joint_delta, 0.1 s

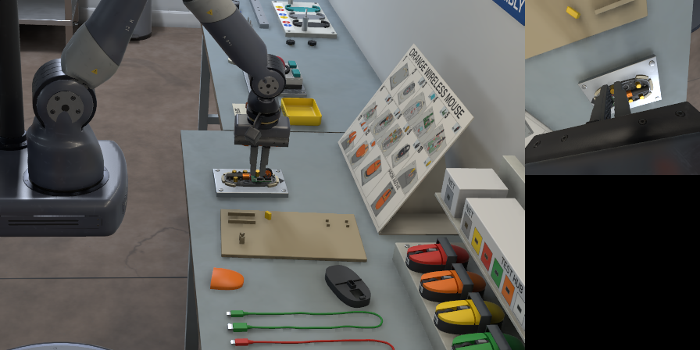R joints -6 37 103 13 39 91, 450 72 868, 1 14 -99, -100 8 0, 8. Torso joints 503. Base. Camera 176 -1511 1697, 16 87 -46, 99 -14 8

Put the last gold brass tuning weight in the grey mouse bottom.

R468511518530473477492 B500500500
